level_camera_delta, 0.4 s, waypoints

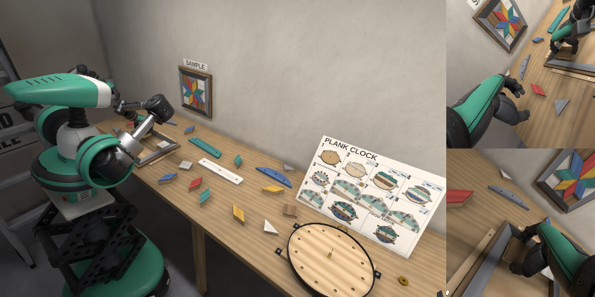R -446 707 1177, 1 100 0, 64 0 77, 51, tips 15 11 125, 24 77 125, 6 77 125, -10 42 56, -22 42 51. L -665 577 1327, 1 100 0, -95 1 -32, 36, tips 15 -21 125, 24 -72 126, 6 -72 125, -10 -40 66, -22 -40 59. Base. Camera 764, 1 57 82, 100 -2 0

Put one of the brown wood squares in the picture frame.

R502503500500500500485t501512499i499494499m500493498r500500500l501499501 L500500500500500500499t500501500i500500500r500500499l500500499 B500500500
